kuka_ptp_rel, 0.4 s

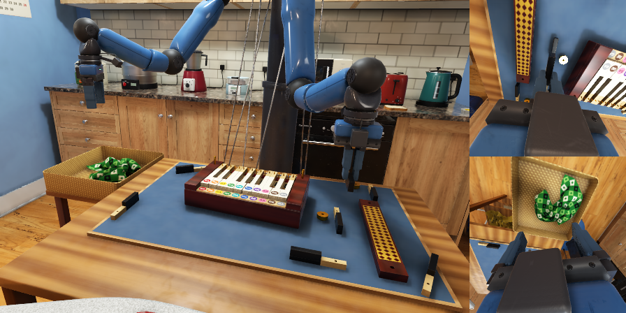R joints -6 35 78 0 -114 36, 623 -159 227, 0 0 -100, -50 -87 0, 94. L joints 63 11 100 0 -111 -27, 266 589 140, 0 1 -100, 60 -80 -1, 11. Torso joints 768. Base. Camera 886 913 401, -60 -73 -33, -78 63 3

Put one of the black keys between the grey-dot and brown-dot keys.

R: PTP_REL {A1 -0.01, A2 0.07, A3 -0.16, A4 -0.01, A5 0.07, A6 0.01}
L: PTP_REL {A1 -13.66, A2 -10.15, A3 12.13, A4 -0.10, A5 -2.40, A6 9.81}
L: GRIP(5.5)
